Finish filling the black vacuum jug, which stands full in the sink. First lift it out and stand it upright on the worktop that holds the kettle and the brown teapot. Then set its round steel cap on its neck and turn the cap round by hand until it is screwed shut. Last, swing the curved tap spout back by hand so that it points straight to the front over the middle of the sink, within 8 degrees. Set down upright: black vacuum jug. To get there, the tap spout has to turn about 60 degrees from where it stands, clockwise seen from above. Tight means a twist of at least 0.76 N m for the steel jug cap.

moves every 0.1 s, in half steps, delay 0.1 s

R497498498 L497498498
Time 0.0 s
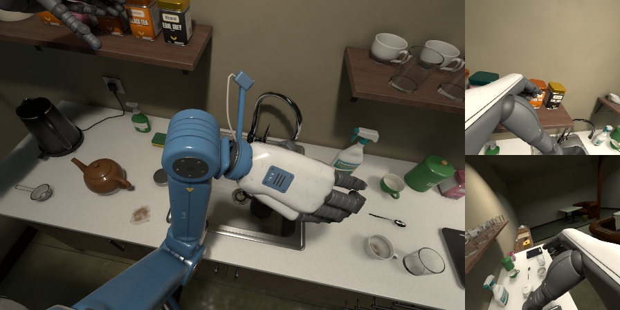C553 R550593313559562552572488432136t521485675i530648677m506649678r482650673l460647646e474669285 L429563394581558502491516402136t521515675i530352677m506351678r482350673l460353646e319629350

hold
Li501500500m501500500r500515502l500503502
Li503500500m502500500r501559491l502532509
R497496498 Lm503500500r502583458l509576494
Li502499500r503567425l510584453
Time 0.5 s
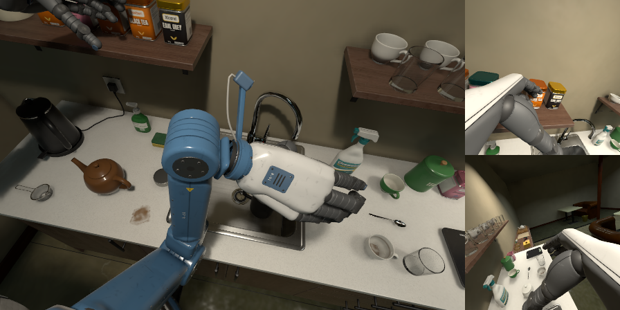C553 R550593313559562552572488432136t521485675i530648677m506649678r482650673l460647646e474669285 L429563394581559502491516402136t521515675i532352677m507351678r483396669l462377654e319629350

Lr501527439l505548435
Lr501505473l502511451
Lr501500497l500500484
Li501501500r501501495l501500494
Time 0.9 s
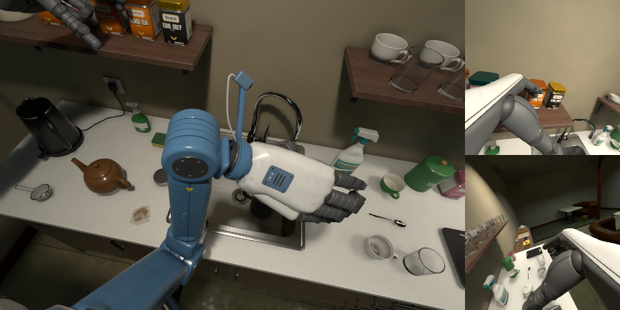C553 R550593313559562552572488432136t521485675i530648677m506649678r482650673l460647646e474669285 L429563394581559502491516402136t521516675i533352677m509351678r485443599l469445589e319629350

R502508511500496500500 L495500489505498496500t500496501i501504501m500504500
R509526531497490500500 L492502477511492488500t500493501i500506500m500507500
R515542551497484500500 L488504466517486483500t500491501i500505499m500510500
R517552562497480500500e480526460 L486506462521484478500t500491500i500506498m500510500
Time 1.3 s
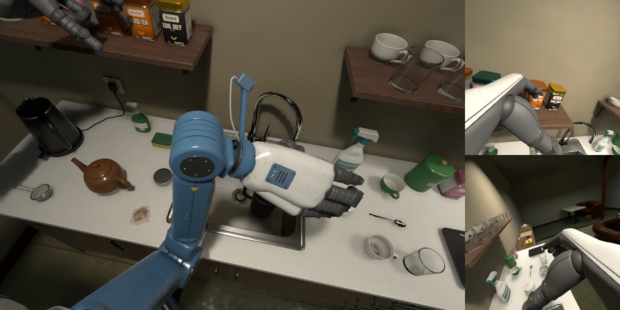C553 R552597318556563554576487436136t521485675i530648677m506649678r482650673l460647646e472670283 L428563392584554508495521402130t522510676i533360679m509357678r486443595l470445585e318632348

R517558565497478500500e485526457 L485508459525484476500t500490500i500507499m500510500
R520562564496476502500e487526456 L486510462528486476500t500494500m500505500
R521566563496474502500e518526439 L488510466529488477500t500495500i500506500m500505500
R521566560497472500500e565524408 L492512474531490478500i500502500m500501500
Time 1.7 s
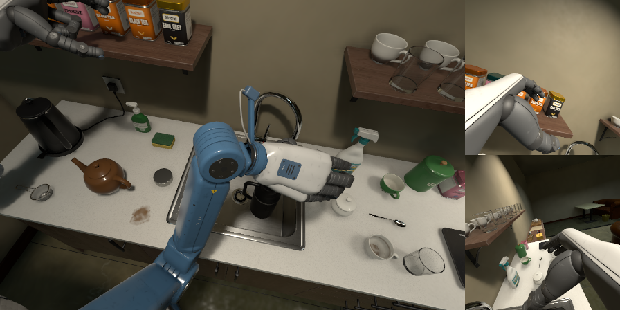C553 R556609333546566560585486450136t521484675i530649677m506649678r482650673l460647646e469675275 L426564385589537526511538408110t522499677i533368678m509367678r486443594l470445585e316648336

R523568554496470499500e588520391 L494512478534494478500t500490501i500505501m500505500r500499497l500500498
R523570549494468501500e562512409 L495514476537498480500t500498500i500501500m500502500r500499499l500500499
R520570544495466504500e530510432 L493516475537502483500t500497500i500503500
R513566539495466504500e514510443 L492520477538504486500t500503500i500499500m500501500r500500501l500500501
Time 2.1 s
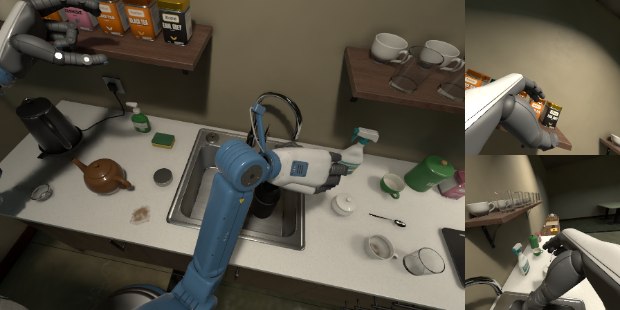C553 R560624345531569565594485470136t521484675i530649677m506649678r482650673l460647646e483680256 L425566381592517536520558421100t522493677i533373678m509371678r486443593l470445584e313664320

R512564531494468501500e516508445 L492524477535508489500
R514562525494468501500 L494526474536512492500
R514562518496468502500 L498530472538514496500l501500500
R515558511496468502500 L501534471537516500500
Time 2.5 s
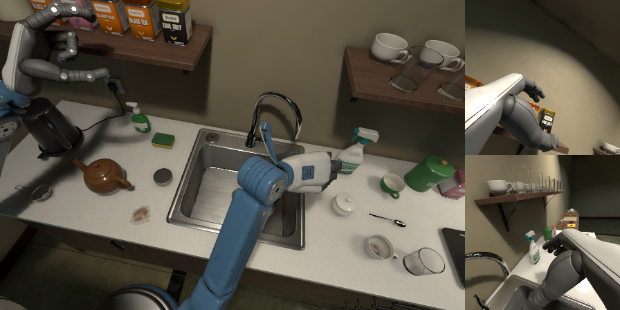C553 R562638353514573567599486495136t521484675i530649677m506649678r482650673l460647646e486681245 L425570376594502533520576438102t522496677i533372678m509372678r486443594l469445585e305672306

R512558507494468501500 L503536475534518505500
R512556504494468501500e535492442 L503538480533520509500
R510554500494468501500 L503542485531522512500
R509554494494468501500 L503546490528522516500
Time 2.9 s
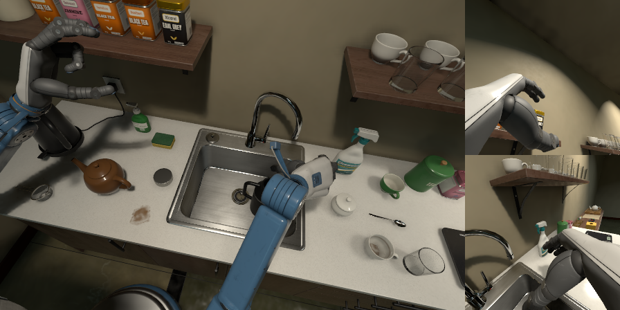C553 R565652355497576565597488520136t521484675i530649677m506649678r482650673l460647646e493680233 L426578370598500521510590457103t522496677i533372678m509372678r486443594l470445584e291670304

R509554491496468502500 L501550491527522520500
R509552491496470502500 L503552492525522523500
R509550491494470501500 L502554494523522527500
R509552491494468501500 L501554498519522529500
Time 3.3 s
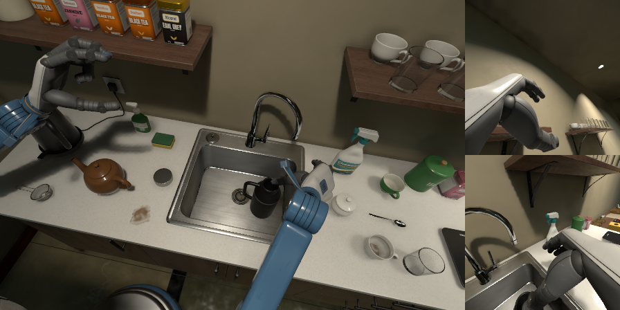C553 R566663354481579559590490543136t521484675i530649677m506649678r482650673l460647646e501677221 L428589367599511508491596475102t522496677i533372678m509372678r486443594l470445585e275657313

R509552491494468501500 L499556502518520530500
R509552491494468501500 L496558505518518533500
R508552493493468502500 L495560506516516536500e461384563
R508552493493470502500 L493560510513516537500
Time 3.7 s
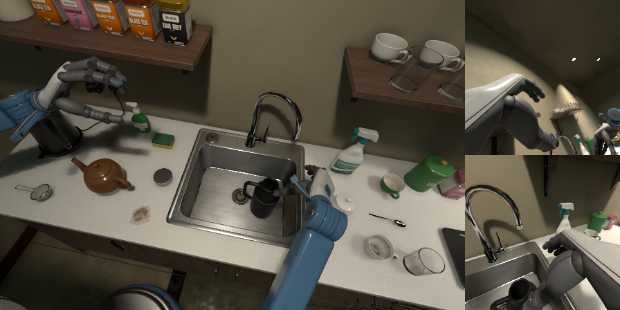C553 R567675353467581548577494564136t521484675i530649677m506649678r482650673l460647646e510671214 L429603367595531497469594490102t522496677i533372678m509372678r486443594l470445585e264637326

R508552493494470501500 L492560511512514538500
R506552492494468501500 L491560513510512540500
R505546494496472502500 L489558515510510540500
R505538494496478502500 L485558517508508540500
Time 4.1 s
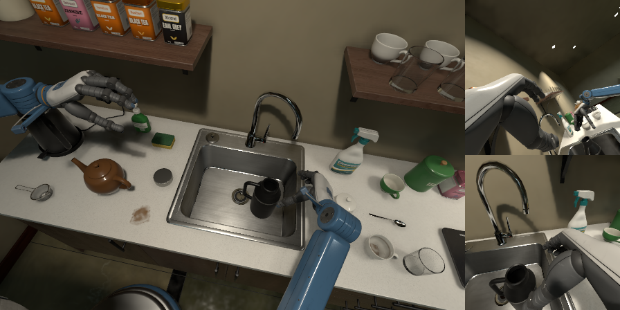C553 R568687351456583535560498580136t521484675i530649677m506649678r482650673l460647646e518665214 L428618369583555492445583501102t522496677i533372678m509372678r486443594l470445585e259615336

R501524496497484500500 L484550515507506538500
L486538512506504529500
L490524507505502521500
R498496496
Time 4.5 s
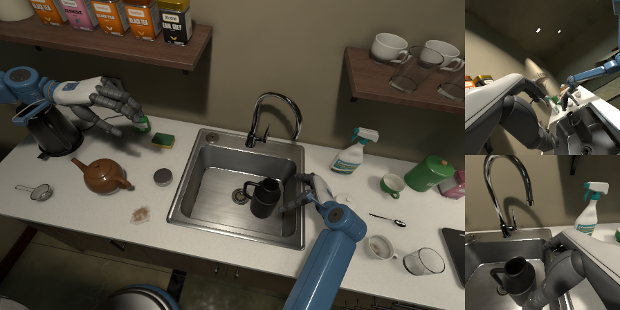C553 R568692351452583529552500586136t521484675i530649677m506649678r482650673l460647646e522663216 L425630372568573492428569507102t522496677i533372678m509372678r486443594l470445585e260595344

hold
hold
hold
hold
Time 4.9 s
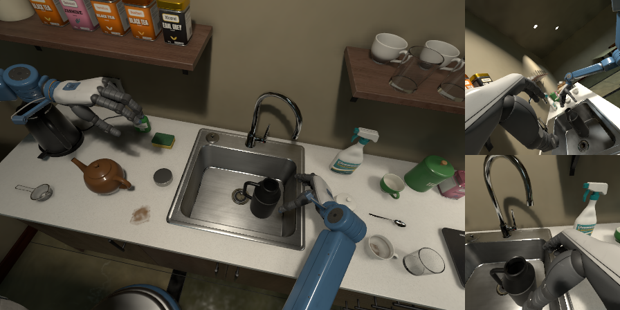C553 R568692350452583529552500585136t521484675i530649677m506649678r482650673l460647646e522663216 L425631372566575492426566508102t522496677i533372678m509372678r486443594l470445585e261590345

hold
R497494498 L495496496
hold
hold
hold
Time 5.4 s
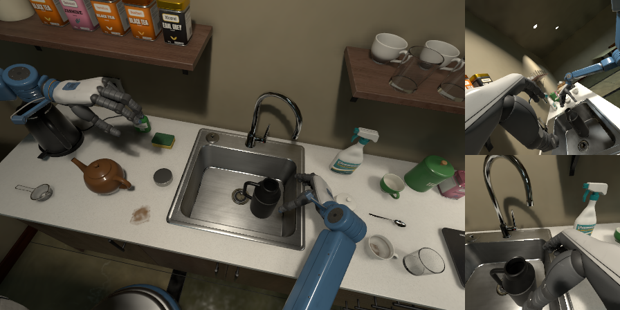C553 R568691350452583529552500585136t521484675i530649677m506649678r482650673l460647646e522663216 L424630372566575492426566508102t522496677i533372678m509372678r486443594l470445585e261590345

R494500501500498500500
R479512515498490499500t500503501i500497501m500496500r500496500l500497501
R464528528500480497500t500508502i500496501m500498500
R451548536500476497500t500501500i500499500r500499500l500501500
R444562536500478497500t500502500i500499500m500499500r500499500l500501500
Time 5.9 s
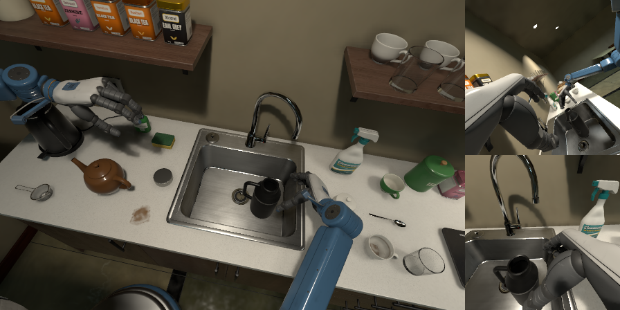C553 R565695353451583525546500589136t521488676i530646678m506647678r482646673l460644647e522663219 L424630372566575492426566508102t522496677i533372678m509372678r486443594l470445585e261590345

R440570531500486500500t500498500m500498500l501497502
R445572521501494498500r500499500l500498501
R455562514
R465548507
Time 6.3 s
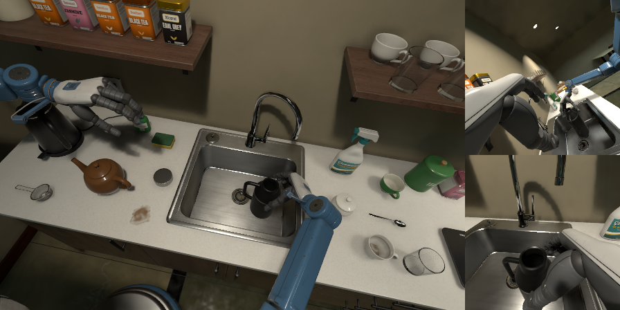C553 R554710360449584519535500594136t521488676i530645678m506645678r482646673l461643648e518666225 L425630372566575492426566508102t522496677i533372678m509372678r486443594l470445585e261590345

R480524503
R493508500500500500500
hold
R498496499
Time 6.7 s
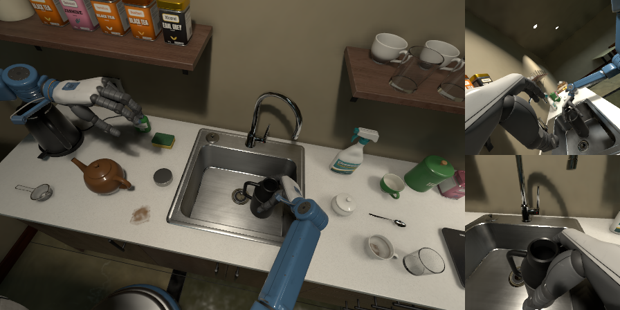C553 R549716361449584519535500594136t521488676i530645678m506645678r482646673l460644647e515668226 L424630372566575492426566508102t522496677i533372678m509372678r486443594l470445585e261590345

Rt500502500i500497500m500498500r500498500l500502499
Rt500506500i500494500m500495500r500495500l500499501
Rt500508500i500492500m500492500r500492500l500496502
Rt500509500i500491500m500490500r500490500l501493504
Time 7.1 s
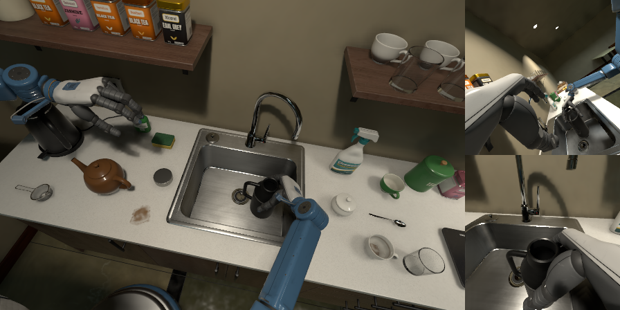C553 R549716361449584519535500594129t522491677i530641678m506643678r482643673l460645647e515668226 L425630372566575492426566508102t522496677i533372678m509372678r486443594l470445585e261590345

Rt500510500i500490500m500490500r500490500l501494503
Rt500510500i500490500m500490500r500490500l500495502
Rt500511500i501500500m500489500r500490500l500494503
Rt500513501i500494501m500497500r500496500l500493503
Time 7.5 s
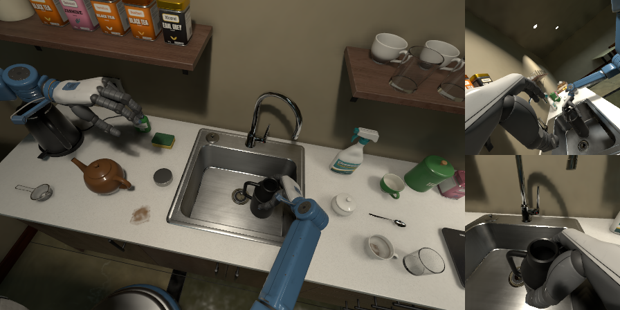C553 R549716361449584519535500594108t522502676i530630678m506632678r482630673l461637651e515668226 L424630372566575492426566508102t522496677i533372678m509372678r486443594l470445585e261590345

Rt501527501i499487501m500495500l500494503
Rt501540498i499480500m500491499r500499500
R498492499r500496500
R500470500i500479500m500488499r500494500l500499500
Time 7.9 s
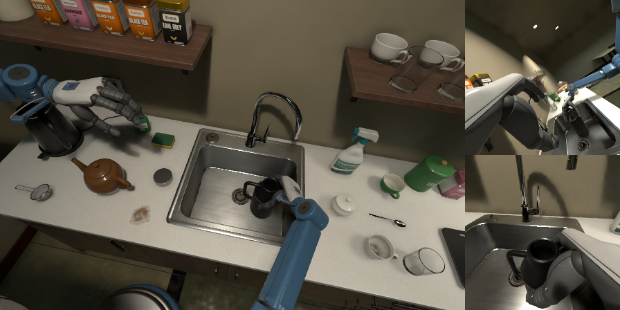C553 R549716361449584519535500594105t522504677i530630678m506631678r482626673l461629654e515668226 L424630372566575492426566508102t522496677i533372678m509372678r486443594l470445585e261590345

R500442500
R502412501t504538497i500479500
R500396497
R498404499
